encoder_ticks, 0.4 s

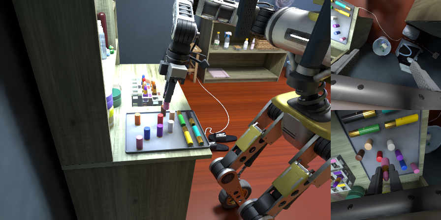R joints 102 34 -105 105 -92 78 -99, 457 -120 131, 17 -3 -98, 17 98 0, 15. L joints 134 37 -107 73 -60 110 -144, 460 241 407, 0 0 -100, 0 100 0, 110. Torso joints 333. Base. Camera 680 458 469, -30 -79 -53, -94 33 5
3212,2435,853,3248,997,2932,926,15,3571,2465,834,2874,1369,3302,412,110,333,0,0,2048

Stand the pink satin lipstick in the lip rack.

3240,2628,816,3319,986,2924,803,10,3571,2465,834,2873,1369,3303,412,110,332,0,0,2048
